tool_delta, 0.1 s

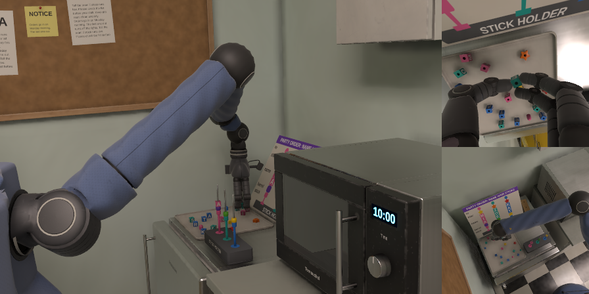R 45 542 1759, 0 100 -5, 9 -5 -99, 7, tips 0 -17 158, 15 16 160, -15 9 159. Base. Camera 597, -1 18 98, 100 5 0

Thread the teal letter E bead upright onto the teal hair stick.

R492528463501499526497t500501499i500498499m500501500 B500500500
